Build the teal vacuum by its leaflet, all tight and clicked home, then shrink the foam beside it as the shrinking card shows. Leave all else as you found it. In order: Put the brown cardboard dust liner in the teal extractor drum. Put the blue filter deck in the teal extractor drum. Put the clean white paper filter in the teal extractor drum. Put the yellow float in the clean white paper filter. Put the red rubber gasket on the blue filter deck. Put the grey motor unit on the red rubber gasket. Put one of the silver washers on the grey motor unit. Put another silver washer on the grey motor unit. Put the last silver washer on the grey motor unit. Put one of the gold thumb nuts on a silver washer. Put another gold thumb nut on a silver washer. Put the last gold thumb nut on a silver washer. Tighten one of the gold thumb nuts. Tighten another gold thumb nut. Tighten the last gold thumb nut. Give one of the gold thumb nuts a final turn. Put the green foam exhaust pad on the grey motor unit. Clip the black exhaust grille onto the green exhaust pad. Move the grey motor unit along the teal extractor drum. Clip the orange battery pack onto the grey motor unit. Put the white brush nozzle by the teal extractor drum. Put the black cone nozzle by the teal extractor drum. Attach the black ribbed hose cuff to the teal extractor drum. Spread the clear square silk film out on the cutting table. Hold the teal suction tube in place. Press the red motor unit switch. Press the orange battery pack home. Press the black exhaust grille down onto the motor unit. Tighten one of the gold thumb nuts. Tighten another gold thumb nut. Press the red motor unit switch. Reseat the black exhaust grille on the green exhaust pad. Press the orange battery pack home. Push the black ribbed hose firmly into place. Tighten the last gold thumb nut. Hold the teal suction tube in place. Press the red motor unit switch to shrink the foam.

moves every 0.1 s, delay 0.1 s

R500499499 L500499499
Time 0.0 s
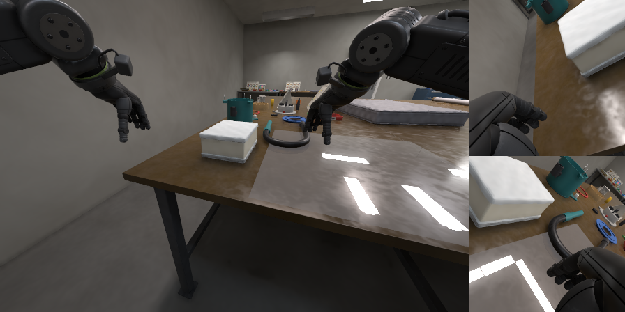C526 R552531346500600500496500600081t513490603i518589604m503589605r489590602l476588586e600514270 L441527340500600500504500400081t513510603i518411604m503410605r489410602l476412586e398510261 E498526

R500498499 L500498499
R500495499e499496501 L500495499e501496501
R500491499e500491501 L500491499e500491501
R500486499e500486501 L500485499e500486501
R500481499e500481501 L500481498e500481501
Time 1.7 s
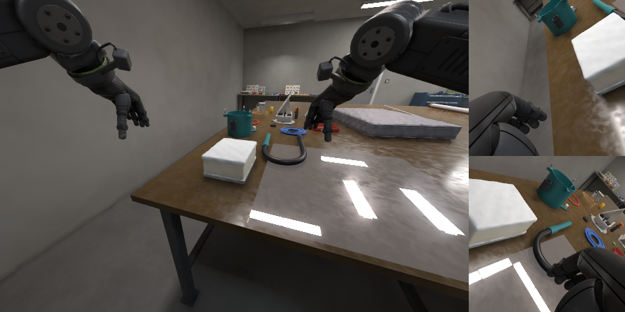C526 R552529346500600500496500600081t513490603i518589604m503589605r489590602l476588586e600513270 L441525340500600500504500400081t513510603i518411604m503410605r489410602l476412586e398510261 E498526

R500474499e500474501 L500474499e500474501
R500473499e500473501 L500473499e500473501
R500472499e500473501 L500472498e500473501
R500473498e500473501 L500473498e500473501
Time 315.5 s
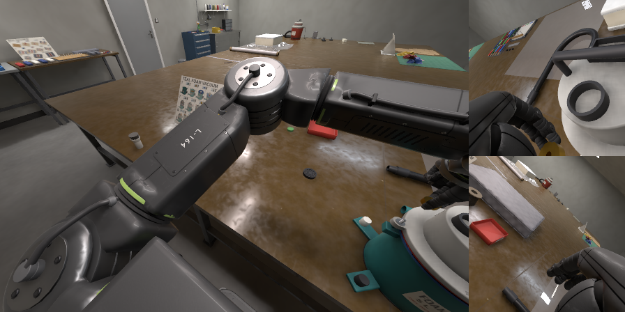C543 R639536285509597524535474590081t513490603i518589604m503590605r489590602l476588586e616529185 L598569290500600500411500455016t509476604i520449605m505445605r492464547l482465543e508526312 E533543

hold
hold
E493500
E471500
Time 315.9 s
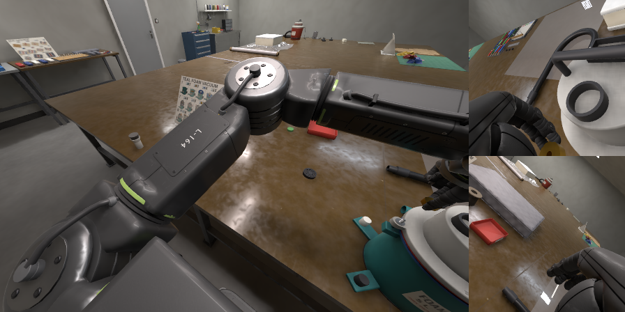C543 R639536285509597524535474590081t513490603i518589604m503590605r489590602l476588586e615529186 L598569290500600500411500455016t510476604i520449605m505446605r492464547l482465543e507526313 E533543

E438500
E407500
Lt506474490 E388500
E388500
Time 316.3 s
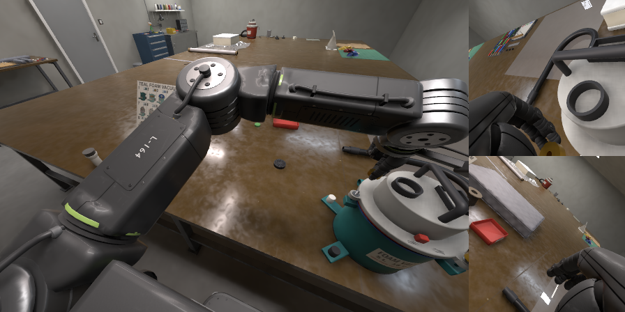C543 R618536321502597526509474596081t513490603i518589604m503590605r489590602l476588586e623529219 L577569314500600500426500432016t510476604i520449605m505446605r492464547l482465543e484526312 E517543

E407500
E440500
hold
hold
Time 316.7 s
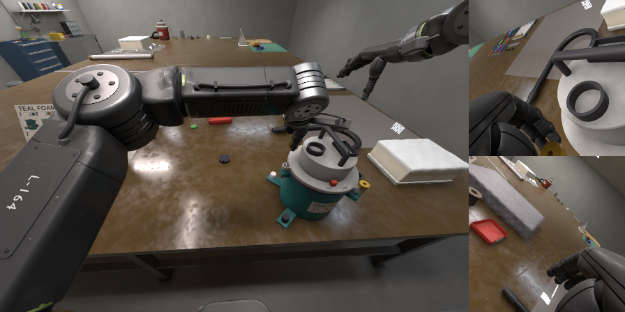C543 R575536359493597525473474593081t513490603i518589604m503590605r489590602l476588586e618529265 L540569337500600500457500410016t513477604i520449605m505446605r492464547l482465543e455526300 E495543

hold
hold
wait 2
L499511500
L499524501
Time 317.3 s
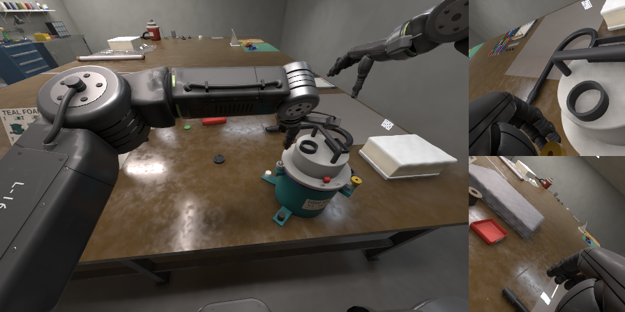C543 R572536360492597524471474592081t513490603i518589604m503590605r489590602l476588586e617529268 L538569338500600500459500409016t513477604i520449605m505446605r492464547l482465543e453526299 E494543

L499532501
L499532499
L499522499
L499511498t502474490
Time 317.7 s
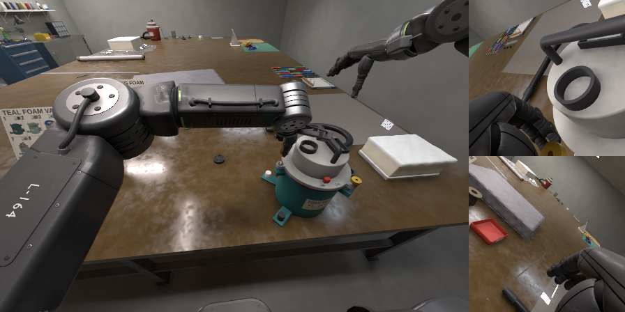C543 R572536360492597524471474592081t513490603i518589604m503590605r489590602l476588586e617529268 L538578338500600500459500409016t513477604i520449605m505446605r492464547l482465543e453531301 E494543

hold
hold
hold
hold
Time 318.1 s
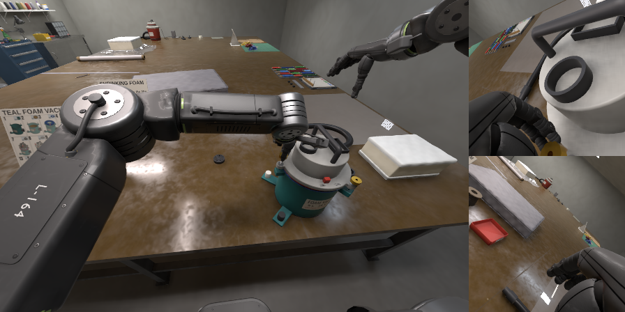C543 R572536360492597524471474592081t513490603i518589604m503590605r489590602l476588586e617529268 L538581338500600500459500409016t513477604i520449605m505446605r492464547l482465543e453532301 E494543

hold
L499503499
L500506500
L500508500e502512503
L500507500e502516504
L499506500e501513503
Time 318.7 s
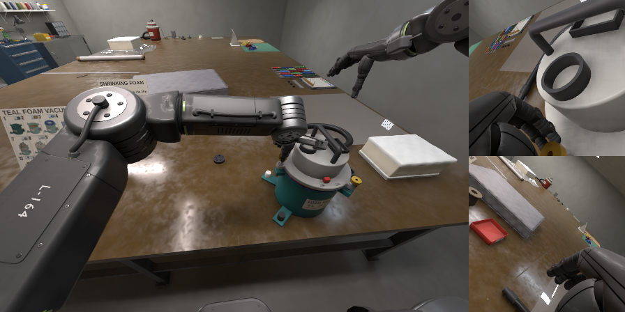C543 R572536360492597524471474592081t513490603i518589604m503590605r489590602l476588586e617529268 L538583339500600500459500409016t513477604i520449605m505446605r492464547l482465543e453534302 E494543

L499505499
L499505499
L499505498
hold
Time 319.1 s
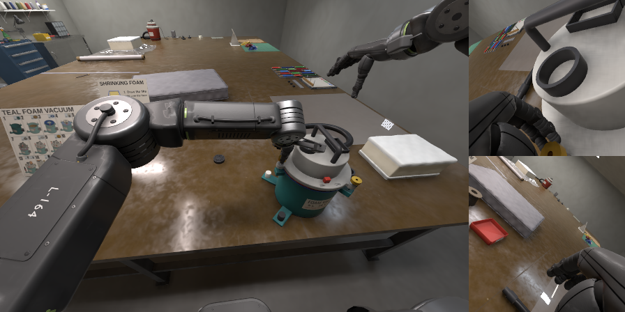C543 R572536360492597524471474592081t513490603i518589604m503590605r489590602l476588586e617529268 L538585339500600500459500409016t513477604i520449605m505446605r492464547l482465543e453537302 E494543

hold
hold
hold
L499501499t501486496i499506498m500507497
L499503499t501500500i500501500m500501500
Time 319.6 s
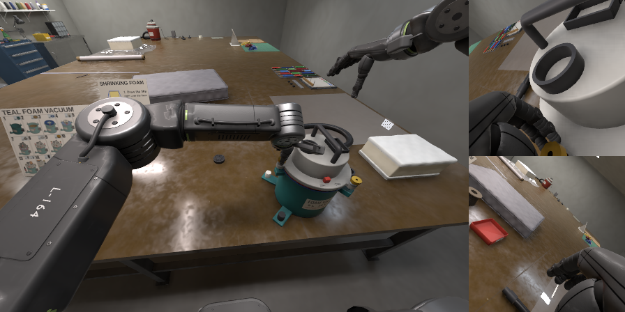C543 R572536360492597524471474592081t513490603i518589604m503590605r489590602l476588586e617529268 L538586339500600500459500409016t513477604i520449605m505446605r492464547l482465543e453538302 E494543

L499503499t500501500i500499500m500499500
Lt500501500i500498500m500498500
Lt500501500i500498500m500498500
L499498498t500502500i500497500m500497500
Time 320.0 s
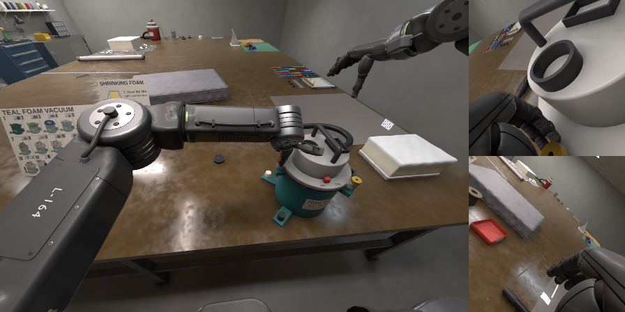C543 R572536360492597524471474592081t513490603i518589604m503590605r489590602l476588586e617529268 L538588339500600500459500409021t513479605i521447605m505444605r492464547l482465543e453538303 E494543

L499494498t500507500i500491500m500492500r500500502l500502502
L499488499i499491500m500493500r500501503l500501502
L499480499t500504500r500502506l501502505
L499474499l500500503
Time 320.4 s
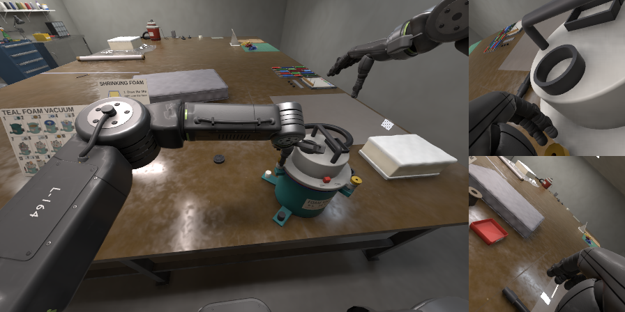C543 R572536360492597524471474592081t513490603i518589604m503590605r489590602l476588586e617529268 L538585339500600500459500409035t513485605i520438605m505437605r492465549l481466545e453538302 E494543

L498479498i500499500r500500503l500500502
L498487498r500500502l500500501
Lr500500502l501501503
hold
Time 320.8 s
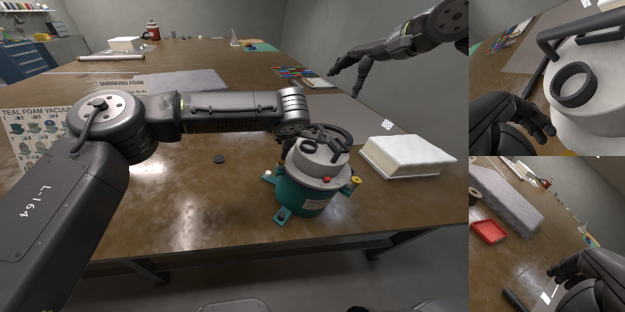C543 R572536360492597524471474592081t513490603i518589604m503590605r489590602l476588586e617529268 L538579339500600500459500409036t513485605i520437605m506436605r492466554l482467548e453535302 E494543

hold
L491480500r500500501e494487497
L479465500501499500500e484473493
L459472501e465473493
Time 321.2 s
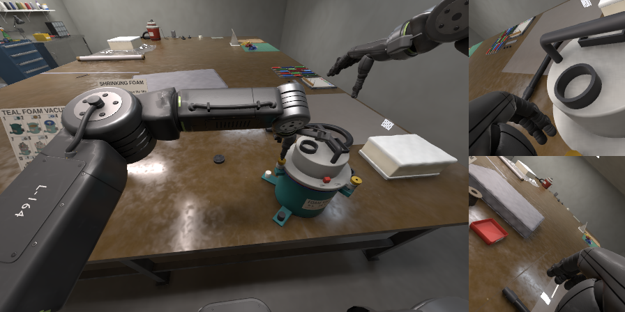C543 R572536360492597524471474592081t513490603i518589604m503590605r489590602l476588586e617529268 L537576339500600500459500409036t513485605i520437605m506436605r492466555l482467550e452534301 E494543

L442492502500498500500e449488495
L430510504499497500500e439501495
L426517505499497500500e436509493
L425520505499497500500e436512489
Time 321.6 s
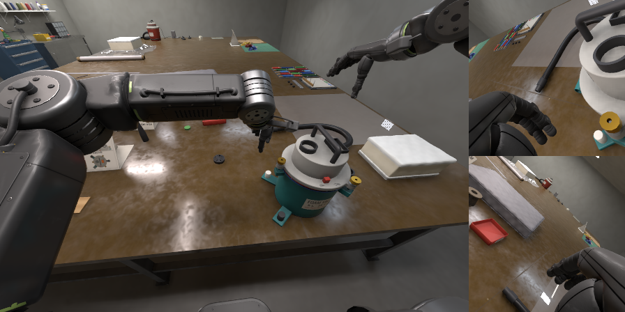C543 R572536360492597524471474592081t513490603i518589604m503590605r489590602l476588586e617529268 L518573341500600501461501408036t513485605i520437605m506436605r492466556l482467550e437527300 E494543

L425520504e437514484
L425520503500497501500e439516480
L425520501500497501500e440517475
L425520500e443522472
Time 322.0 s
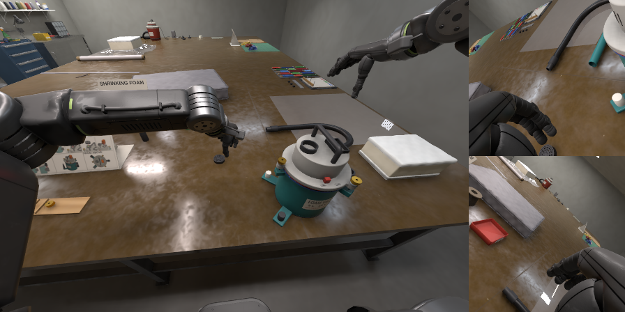C543 R573536360492597524471474592081t513490603i518589604m503590605r489590602l476588586e617529268 L493580342501600501464501407036t513485605i520437605m506436605r492466556l482467550e415532294 E494543

L425521498499497500500
L425521497499497500500
L425520496500497501500
L426520495500497501500
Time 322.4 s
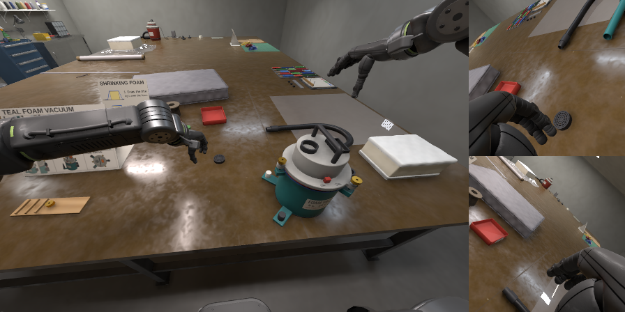C543 R573536360492597524471474592081t513490603i518589604m503590605r489590602l476588586e618529268 L468587342501600501467501406036t513485605i520437605m506436605r492466556l482467550e396539284 E494543

L426519495500497501500e463514456
L426520494499497500500
L426519494499497500500
L426520492500497500500
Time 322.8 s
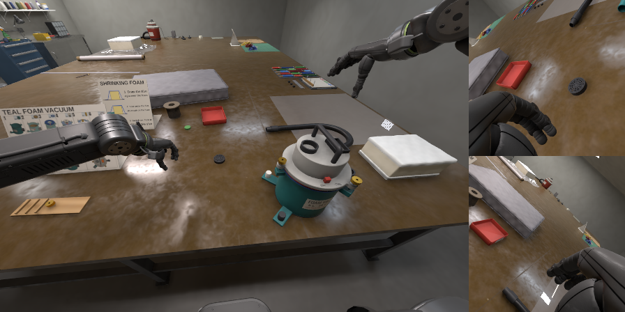C543 R573536360492597524471474592081t513490603i518589604m503590605r489590602l476588586e618529268 L442594341501600500470501405036t513485605i520437605m505436605r492466556l482467550e382545268 E494543

L427520490500497501500
L427520488500497501500
L428519487
L427519486500497500500
